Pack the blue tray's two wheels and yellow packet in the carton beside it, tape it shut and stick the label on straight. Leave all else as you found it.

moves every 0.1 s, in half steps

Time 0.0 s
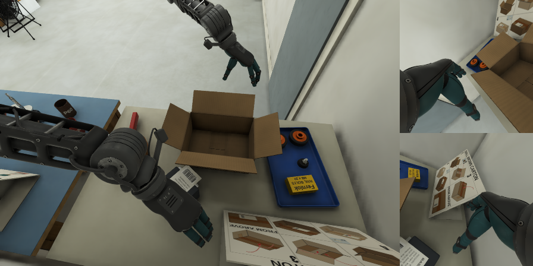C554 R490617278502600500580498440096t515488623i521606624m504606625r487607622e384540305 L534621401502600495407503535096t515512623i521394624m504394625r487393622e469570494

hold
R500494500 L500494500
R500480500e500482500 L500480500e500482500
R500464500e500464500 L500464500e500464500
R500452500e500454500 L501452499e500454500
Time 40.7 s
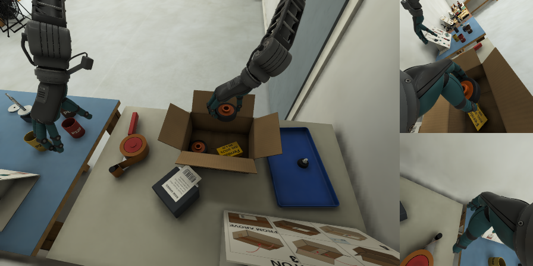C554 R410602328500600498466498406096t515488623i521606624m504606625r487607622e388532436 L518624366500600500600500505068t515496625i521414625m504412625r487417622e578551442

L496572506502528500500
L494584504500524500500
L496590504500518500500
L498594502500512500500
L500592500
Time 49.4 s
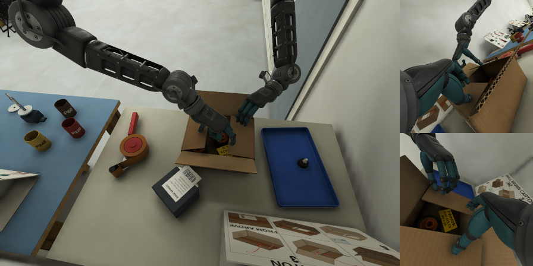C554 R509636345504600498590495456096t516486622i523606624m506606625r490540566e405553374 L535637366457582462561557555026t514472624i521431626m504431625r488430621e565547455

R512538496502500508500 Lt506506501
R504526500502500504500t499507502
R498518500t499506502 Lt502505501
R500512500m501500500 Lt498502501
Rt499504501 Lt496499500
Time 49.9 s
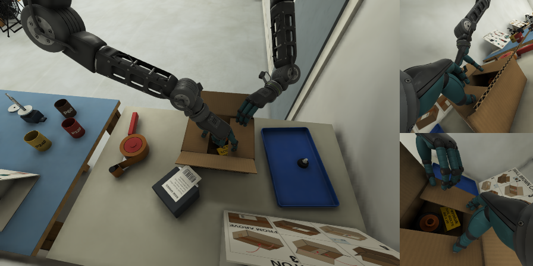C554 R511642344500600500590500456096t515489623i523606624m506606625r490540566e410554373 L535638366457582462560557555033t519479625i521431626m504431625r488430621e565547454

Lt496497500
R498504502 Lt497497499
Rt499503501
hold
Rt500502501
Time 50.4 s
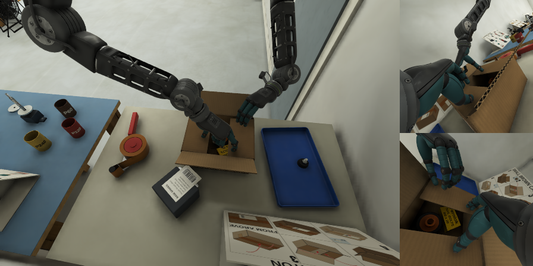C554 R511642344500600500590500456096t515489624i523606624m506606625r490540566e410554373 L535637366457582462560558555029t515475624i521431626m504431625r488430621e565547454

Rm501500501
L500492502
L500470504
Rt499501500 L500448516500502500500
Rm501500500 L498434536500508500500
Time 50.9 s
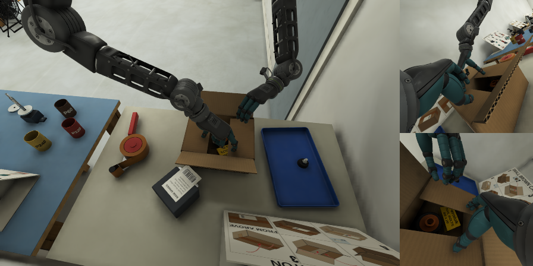C554 R511642344500600500590500456096t515489623i523606624m506606626r490540566e410554373 L535633366457582462561557555029t515475624i521431626m504431625r488430621e567544459

L499434558500512498500
L497444576500516500500
L495460590500518500500e519446548
Rt500501500 L495478596500522500500e515452540
L495498596500524500500e514464528
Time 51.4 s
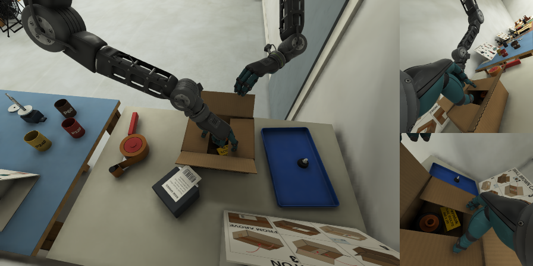C554 R511642344500600500590500456096t515488623i523606624m507606626r490540566e410554373 L534619388453582469569557545029t515475624i521431626m504431625r488430621e573530472

Rm501500500 L495520592500524500500e512482512
L493542588500524500500
Rm500501499 L491560580500522500500
Rt500501500 L491572562500522500500
L488582538500520502500
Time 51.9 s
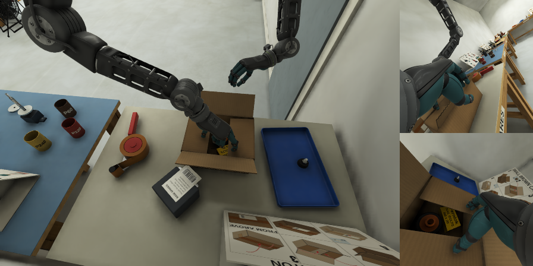C554 R511642344500600500590500456096t515488623i523606624m506607625r490540566e410554373 L531630410447582479577557530029t515475624i521431626m504431625r488430621e575531471

Rt501503500 L490580508502516500500
Rt501504501 L490560478502510500500
Rm500500501 L492532462
Rt501504501 L494498464e496512488
Rm500499501 L496472470e502492508
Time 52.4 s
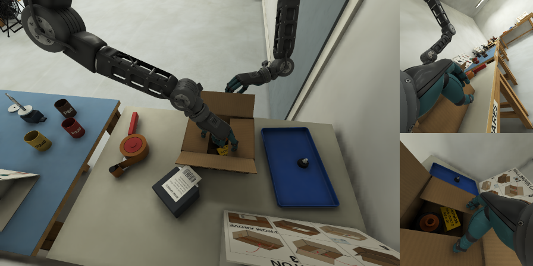C554 R511642344500600500590500456096t515489623i523606624m507607625r490540566e410554373 L529643406445582484578557524029t515475624i521431626m504431625r488430621e574541460

L496454468e510484516
L495448454
L491448442r499500500
Rt501502500 L489456432
L489468424
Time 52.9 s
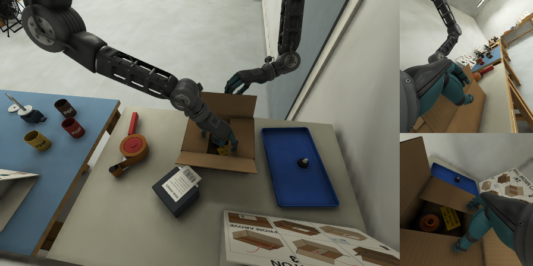C554 R511642344500600500590500456096t515490623i523606624m506607625r490540566e410554373 L527631395445582484579557524029t515475624i521431626m504431625r488431621e578539461

L489482426
Rt500502501 L489496428r499498501e496528462
L491508432e489532456
L491518436
R498504500 L491526444r499497501
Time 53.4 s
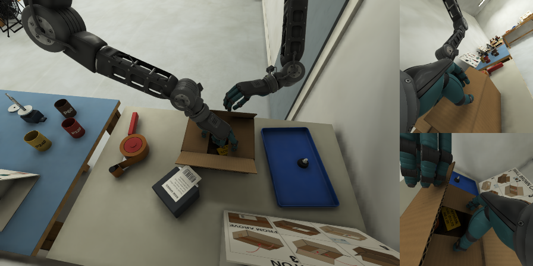C554 R511642344500600500590500456096t515491623i523606624m506606625r490540566e410554373 L524629377445582484579557524029t515475624i521431626m504431625r487432621e578546451

L493530452
L494528462r499496501
L496524470r500498500
L492522476t495502501r501501499
L496518484t493504501
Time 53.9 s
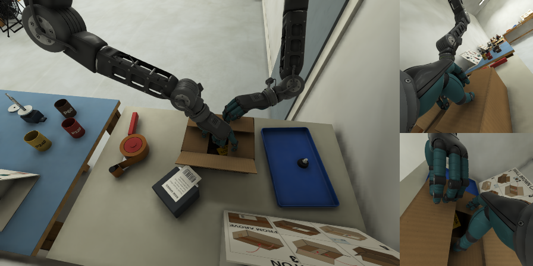C554 R511642344500600500590500456096t515490623i523606624m507606625r490540566e410554373 L523636366445582484579557524025t519471623i521431626m504431625r487429622e576552441

L498512492t493506501
L500508496t493508502
Lt493509502
Lt492510502
Lt492511501
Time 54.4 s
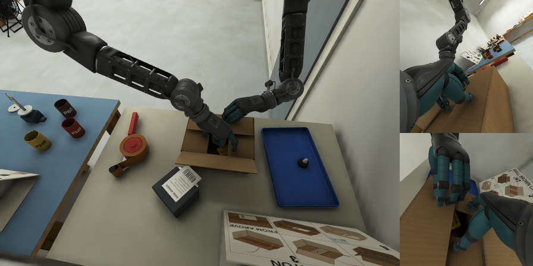C554 R511642344500600500590500456096t515491623i523606624m507606625r490540566e410554373 L523637365445582484578557524025t516471624i521431626m504431625r488430621e575552440

Lt493512501
hold
Rm499500500 Lt495512501
Lt495513501
hold
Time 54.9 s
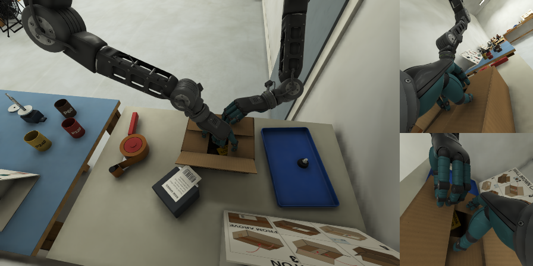C554 R511642344500600500590500456096t515491623i523606624m506606625r490540566e410554373 L522637365445582484578557524027t514473624i521431626m504431625r488430621e575552440

Lt496513500
Lt496513500
hold
Lt497512501
Lt498511501
hold
Lt499511501
hold
Lt499511502
Lt500511502
hold
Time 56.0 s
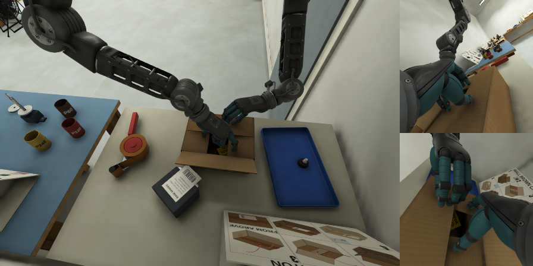C554 R511642344500600500590500456096t515491623i523606624m506606625r490540566e410554373 L522637364445582484578558524030t514476624i521431626m504431625r488430621e575552440

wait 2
Lt500511501
Rm500500499
hold
R496500500t500508503i500494501m500495500
R496480498t500518502i500485501m500486501
R494456492502500502500t499515501i500486501m500486501 Lt500511501
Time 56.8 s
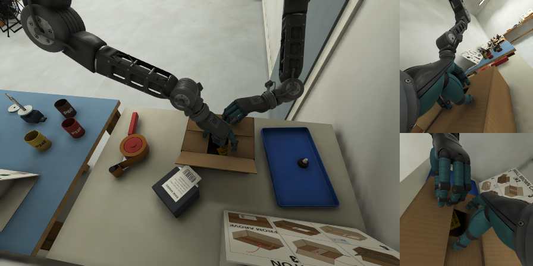C554 R511640344500600500590500456088t516497625i523598626m506602625r490540566e409554373 L522636364445582484578557524030t514476625i521431626m504431625r488430621e575552440

R488434472506502510500t499508499i501489500m500487501
R481420452508504516500t500505499i501496500m500489500 L502508506
R475426434512508520500t500503500i500496500m500495500 Lt501511501
R467440420516510524500t500504500i500496500m500495500
R463458408518512524500i500496500e511470432
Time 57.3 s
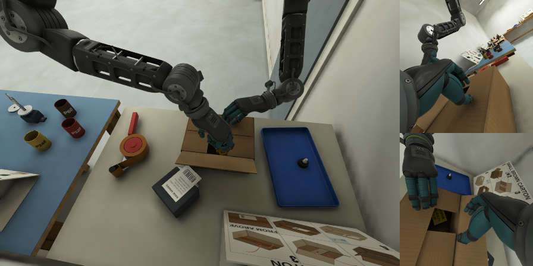C554 R505622331486599509586517452062t515509625i524586626m506586625r490540566e406548361 L522636364445582483578557524030t515476625i521431626m504431625r488430621e575552440

R459478405518516522500t501513499i499495500m500493499r500500499e515472440
R455502407516524516500t500501500i500499500m500499500r501500500e513482458 Lt501512500
R451524409512530508500t500498500e512490476
R447544415510536500500
R447558425506542492500t500497500
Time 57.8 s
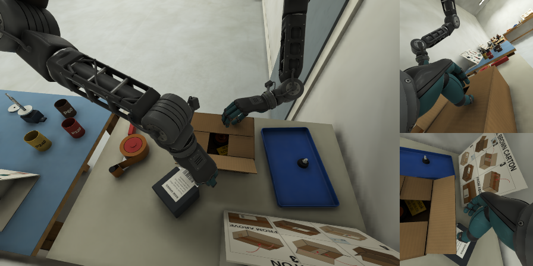C554 R493624307480594527571533438056t515512625i524583626m506583625r491540566e409544351 L522636364445582483578557524031t515477624i521431626m504431625r488430621e575552440

R449572451502544486500r499500500
R456580477498544482500 Lt500510502
R472568510498532486500
R492548538498516492500
R503516540498506496500
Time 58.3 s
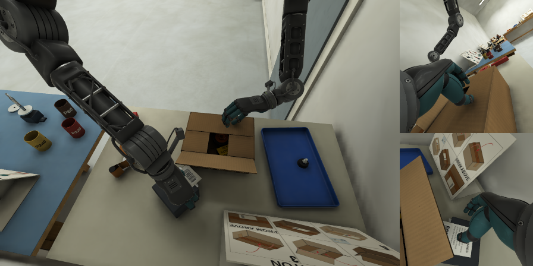C554 R484641303501595531552526419058t515510625i524583626m506583625r490540566e408548359 L523636364445582484578557524030t515476624i521431626m504431625r488430621e575552440

R504488530 Lt500510501
R504466528498500502500 Lt501510501
R507456540498498504500
R509450556498498504500
R511450568496498506500
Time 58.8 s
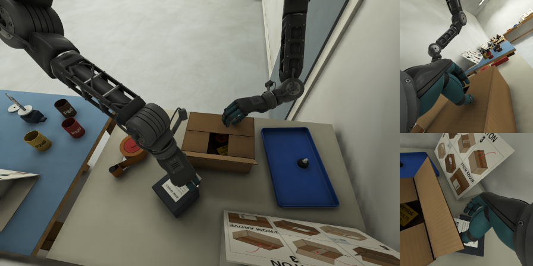C554 R486633313499596529551525418057t515511625i524583626m506583625r490540566e402548365 L523636364445582484578557524030t515476624i521431626m504431625r488430621e575552440

R513462576496498506500e474500528
R513478578498498506500t501498500 Lt500509501
R513494574498498506500
R513510570496498506500
R511524562496498506500t503497500 Lt499509501
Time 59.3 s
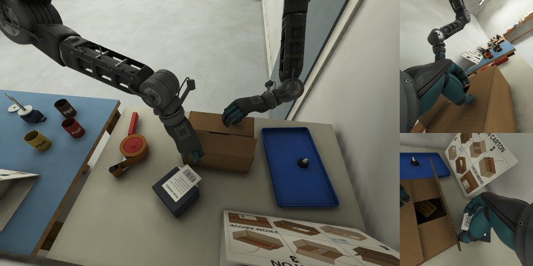C554 R488628332494597525551525418056t512512624i524583626m506583625r490540566e398550373 L523636364445582484578557524030t516476624i521431626m504431625r488430621e575552440

R511534558498498506500t504496500
R509540550498498506500t505495500 Lt498509501
R509542542498498506500
R504534532498500506500t506494500 Lt497508501
R502520522498500504500
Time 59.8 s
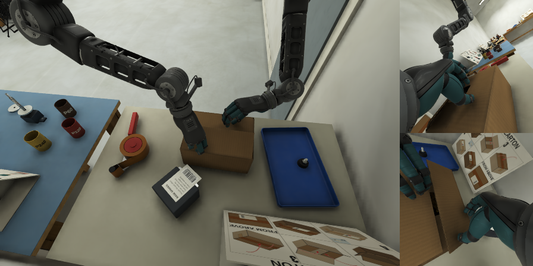C554 R490636342488597522551525418058t514510624i523583625m506583625r490540566e402553379 L523636364445582484579557524030t516476624i521431626m504431625r488430621e575552440

R500516516t505496500
R500516514500498502500t503498500 Lt496508501
R498516514
Rt501500501i502500500
Rt501501501i503500500
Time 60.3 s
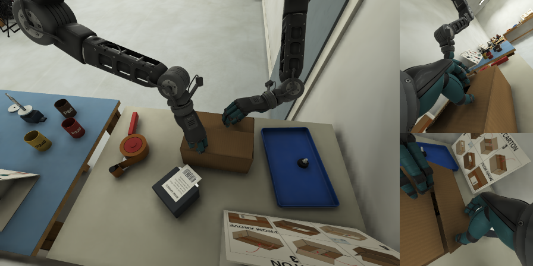C554 R491636342488597520551523417061t517507624i522584625m506583625r490540566e402553380 L523636364445582484579557524030t517476624i521431626m504431625r488430621e575552440

Rt500501501 Lt495508501
Rt499502500i503499501 Lt495508500
L498504504500498500500t495516500i500493500m500493500r500493500
Ri504498501 L494496504504492502500t495517500
Rt499502500 L488494502508484504500t495517500
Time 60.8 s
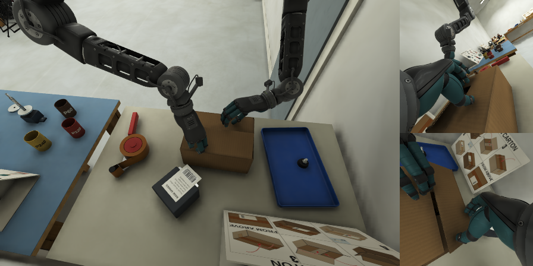C554 R490636342488597519551523417059t517509625i523584625m506583625r490540566e402553380 L522636364445582484578557526040t515481624i521425626m504426625r488425621e575552441

R500514512506498504500t498502500 L482498502512474504500m500498500
L478502502516470506500
L472506504518468506500e456496529
L470508504518468508500t501502500e458496527
Rt500500499 L468508504516468508500t503500500e470494522
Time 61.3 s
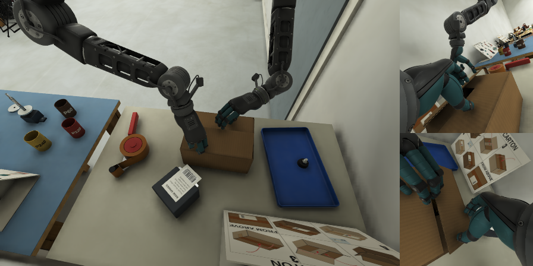C554 R490636342487597520550523417057t515511625i523583625m506583625r490540566e402553380 L516634362446582481565555553051t510490624i521424626m504424625r488423621e567551448

L472508504516468508500t504499500e482494518
Rt500499500 L472508504518466508500t504498501e486492518
Ri504499500 L472508504518466508500t504498501e486492516
L472506502518468506500t504498501e484494514
L472506502518468506500t503499500e482494514
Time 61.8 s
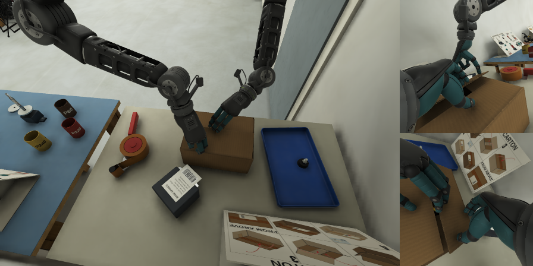C554 R490636342487597520550524417058t515510624i524583625m506583625r490540566e402553380 L509635361448582478543548577046t515485625i521424626m504424625r488423621e564549452

L472506502518468508500t502499500e478496514
L472506504518468508500e470496514
Ri503499501 L472506502518468506500t501500500e458494515
L472508502518466506500e448492515
L472508502518468506500r500501500e440492515
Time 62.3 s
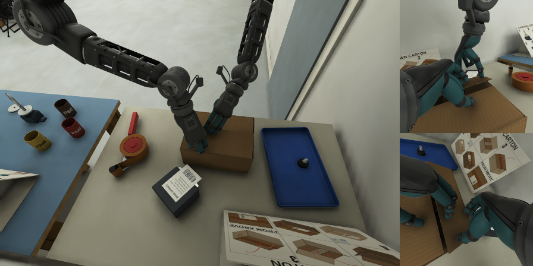C554 R490636342487597520550524417058t515510624i524583625m506583625r490540566e402553380 L502636359449583476515536592044t517483624i521424626m504424625r488422621e556547455

L474508502518468506500t499501500e436490513
L474508502518468506500r500502500e434488509
Ri502499500 L476510504516472504500e440488505
R498514510504498502500 L482514504512480502500t499501500e448492501
Ri501499500 L488514506508488502500e462496498
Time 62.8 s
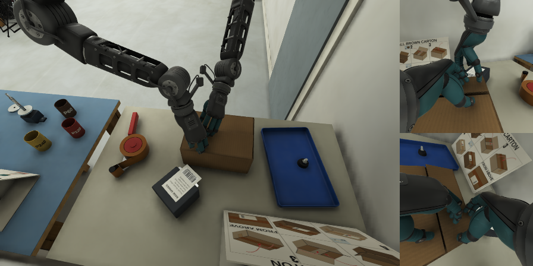C554 R491636343487597520551524417058t515510624i525584626m506583625r490540566e402553380 L496637358451584475491524597043t516482624i521424626m504424625r488422621e542545457

L492510506504494502500r500502501e480498498
Ri500499500
Lt499502501r500502500
hold
Ri500498501
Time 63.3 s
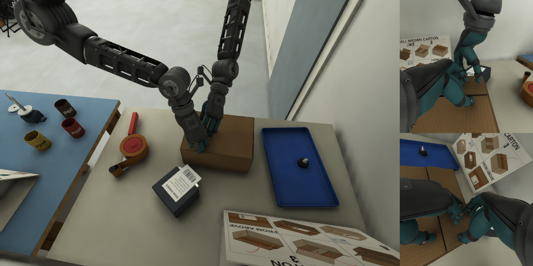C554 R491637343488597520551524417059t515510624i525584625m506583625r490540566e402553380 L495638358452584474487522597043t515482624i521424626m504424625r488423622e539545457

L500508506t500503500
Ri499498500 L500510508t500503500
hold
hold
hold
R494490506t500504500i500497500m500498500 L500510506t499504500
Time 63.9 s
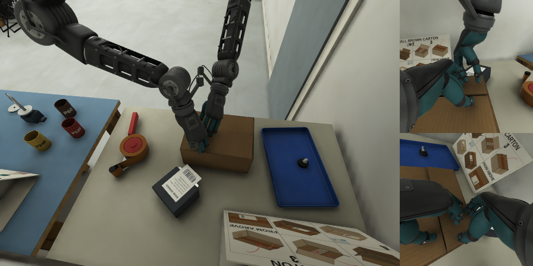C554 R491637343488597521551524417059t515510624i524584625m506583625r490540566e402553380 L495638358452584474487522597043t515482624i521424626m504424625r488423622e539545457

R492470506t501517498i499492499m500492498r500500498 Lr499501500
R478450502t502531494i499485498m500485496r500500497
R460446503t500498500i500501500m500500501r500500501e450476495
R440456509i501505501m500506502r500500502e436466499 Lt499504500r499501500
R432470511
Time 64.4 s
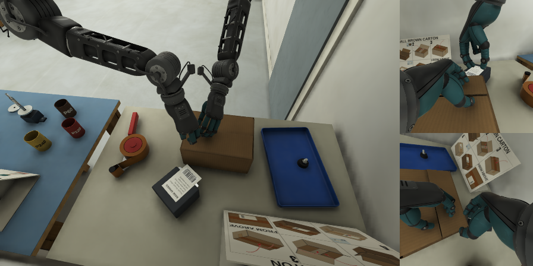C554 R483626345487597521551525418043t516520624i524578625m506578625r490540566e392549380 L495638358452584474487522597043t515482624i521424626m504424625r488423621e539545457

R438480513
R452486511i500501500
R474492504
R490498502
hold
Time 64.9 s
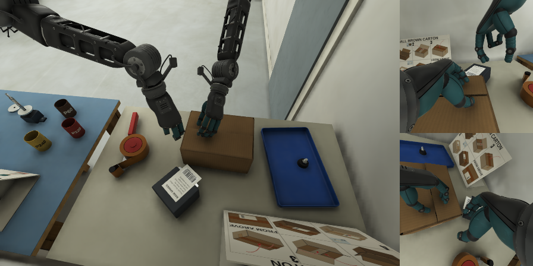C554 R473622347486597522551525418052t515514624i524580625m506581625r490540566e383542382 L495638358452584474487522597044t515482624i521424626m504424625r487423621e539545457

L500510508t500504501
R500500500
hold
R500502500502498500500
R498504502502494502500e504504504 Lt500505501
R498504502502492502500e504506510
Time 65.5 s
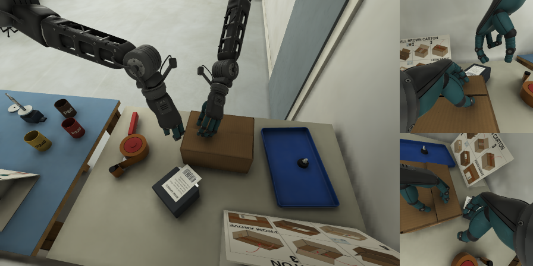C554 R472623347485596522553527420052t515514624i524580625m506581625r490540566e383543382 L495638358452584474487522597043t515482625i521424626m504424625r487423621e539545457

R498506506504490502500e506506512 Lt500505500
R496506504504488504500e508506514
R496508506506484504500e508508518 Lt499506500
R496510506506482502500e510510520 Lr499501501
R494512506508480502500e510512524
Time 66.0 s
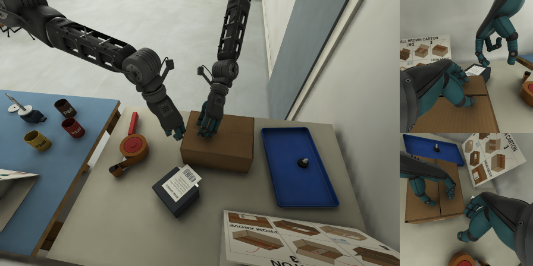C554 R472624348480595524561531428052t515514624i524580625m506581625r490540566e385545386 L495638358452584474487522597044t515482624i521424626m504424625r487423622e539545457

R490514506508478502500e512510528
R490514508508476500500e512510530
R488514510508474498500e512510534
R486516512508474498500e514510536
R484518512508472496500e516510538
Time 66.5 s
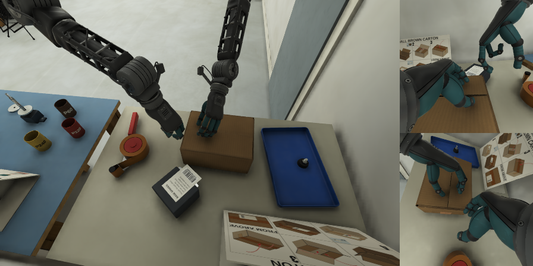C554 R468628350474593526577536448052t515514624i524580625m506581625r490540566e388547394 L495638358452584474487522597044t515482624i521424626m504424625r487424622e539545457

R480518514508472494500e517508542 Lr500500499
R476518516508472492500e517506544
R474520518506470490500e517504546
R472522518504470486500e517504548
R468524520502472484500e517500550 Lt498506501
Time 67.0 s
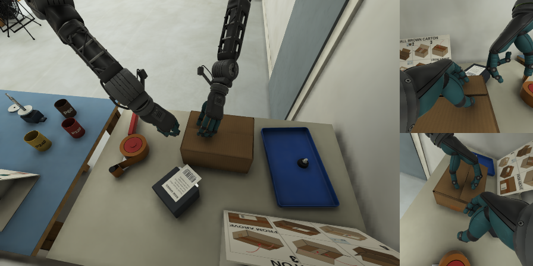C554 R462634355477594525591530472052t515514624i524580625m506581625r490540566e392549406 L495638358452584474487522597044t515482624i521424626m504424625r488423621e539545457

R464524522500474484500e519498550
R460524525498476484500e519496552 Lt498506500
R458524529496476482500e517494552 Lt498506500
R454524531492478482500e517492552 Lr499500501
R452524533490482484500e517488552
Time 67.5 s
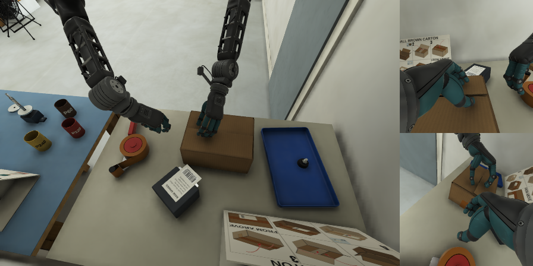C554 R451640361488598517599514491052t515514624i524580625m506581625r490540566e397548420 L495638358452584474487522597044t515482624i521424626m504424625r487423621e539545457

R450524535488484484500e517486550
R448520535486484486500e517486548
R446518537486486488500e517484546
R446516539484488488500e515482544
R445516541484490490500e515482542
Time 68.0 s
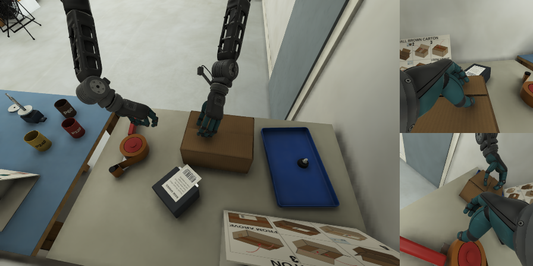C554 R439645369498600505600502502052t515514624i524580625m506581625r490540566e401543432 L495638358452584474487522597044t515482624i521424626m504424625r487423622e539545457

R445514541484492492500e515482540
R448510539482494496500e514482536
R450508537484494498500e512480534 Lr500499500
R452506537484494498500e510482528
R454504533486496500500e510484526
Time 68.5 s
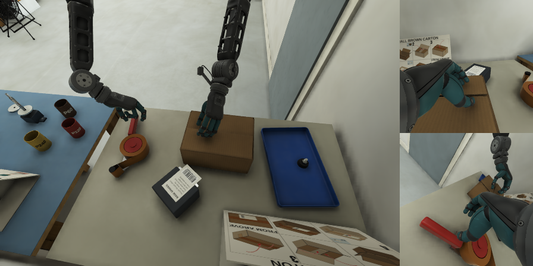C554 R424647379503599488600498508052t515514624i524580625m506581625r490540566e404539442 L495638358452584474487522597043t515482624i521424626m504424625r488423621e539545457

R460502531488498500500e508486524
R466502526490498500500e506488520 L500510506
R472500522490498502500e506488516
R476500518492498502500e506490512
R484500512e504494508 Lr500500501
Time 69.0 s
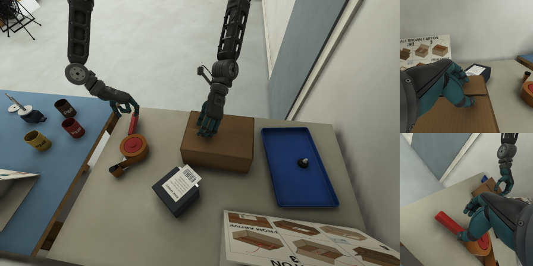C554 R416648385503598480599499510052t515514624i524580625m506581625r490540566e406535447 L495638358452584474487522597044t515482624i521424626m504424625r488423621e539545457

R490500508498498502500 Lt497507500
hold
R498500502500500500500
R500500500 Lt497506500
hold
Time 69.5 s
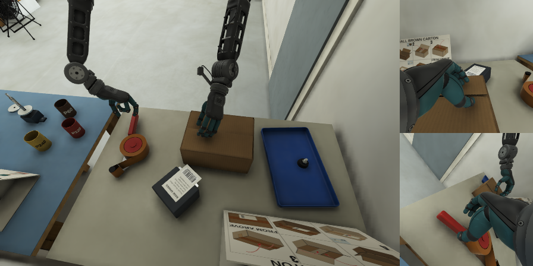C554 R416648385502598479599500511052t515514624i524580625m506581625r490540566e406535447 L495638358452584474486522597044t515483624i521424626m504424625r488424622e539545457

R500504500t500505500i500495500m500495500
R506524498500502500500t500510499i499495500m500495499r500500499e494508486 Lr499499500
R512546496500504500500t500504500i500496500m500496500r501500500e490518474
R512562492500504500500t501512498i499494499m500494498r500500499e498530462
R508568490t500498500i500499500m500500501r500500501
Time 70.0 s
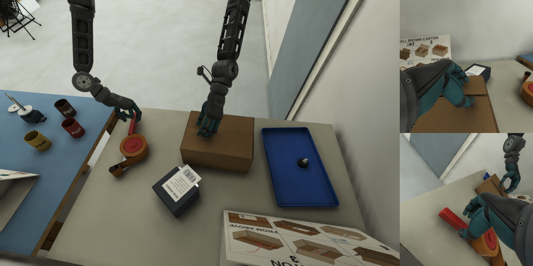C554 R417658384502598479600500508034t516524623i523573625m506573624r490540566e405539442 L495638358452584474487522597044t515483624i521424626m504424625r487423622e539545457

R506560488500502500500i500501500
R502546492t499494501m500502501
R500524496
Lt497505501
R500500502r500500499
